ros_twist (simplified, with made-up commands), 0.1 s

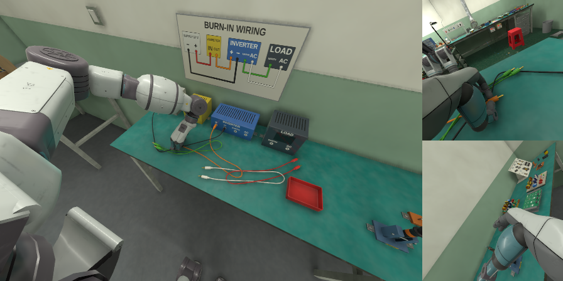R 360 -541 302, 87 45 -19, 43 -89 -13, 119, tips 21 -14 152, 30 130 154, 6 130 155. L 541 397 -1, 0 17 -99, 100 -2 0, 0, tips 24 -47 131, 27 -74 134, 9 -54 88. Base. Head 26 51. Camera 189 33 623, 57 28 -77, 44 -90 0

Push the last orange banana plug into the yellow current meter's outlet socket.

right_twist: {linear: {x: 0.000, y: 0.000, z: 0.000}, angular: {x: 0.00, y: 0.00, z: 0.00}}
right_gripper: {position: 0.119}
right_thumb: {thumb_x: 0.000, thumb_y: 0.000, thumb_z: 0.000}
right_index: {index_x: 0.000, index_y: 0.000, index_z: 0.000}
right_middle: {middle_x: 0.000, middle_y: 0.000, middle_z: 0.000}
left_twist: {linear: {x: 0.000, y: 0.000, z: 0.000}, angular: {x: 0.00, y: 0.00, z: 0.00}}
left_gripper: {position: 0.000}
left_thumb: {thumb_x: 0.000, thumb_y: 0.000, thumb_z: 0.000}
left_index: {index_x: 0.000, index_y: 0.000, index_z: 0.000}
left_middle: {middle_x: 0.000, middle_y: -0.002, middle_z: -0.011}
cmd_vel: {linear: {x: 0.000, y: 0.000}, angular: {z: 0.00}}
head: {pan: 0.00, tilt: 0.00}
